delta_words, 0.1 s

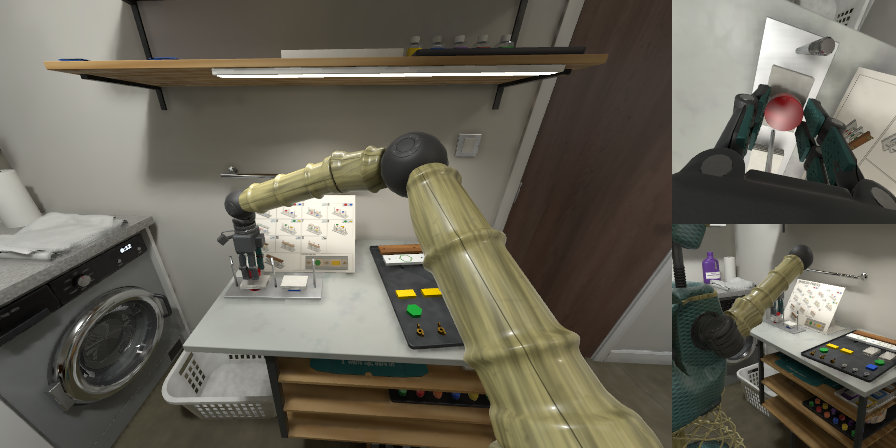R -275 454 612, 0 100 0, 3 0 100, 42. Base. Camera 539, 0 43 91, 100 0 0

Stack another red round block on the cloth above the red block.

R down 3 close 4 B500500500
